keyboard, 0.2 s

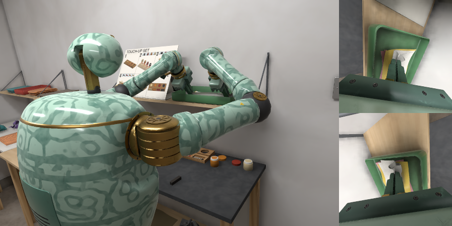R 235 223 983, 37 79 48, -50 61 -62, 2. L 83 223 1093, 38 79 48, 49 -62 61, 2. Base. Camera 613, -2 28 96, 100 9 0

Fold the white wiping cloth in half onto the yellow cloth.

R> w1 x2 L> x2
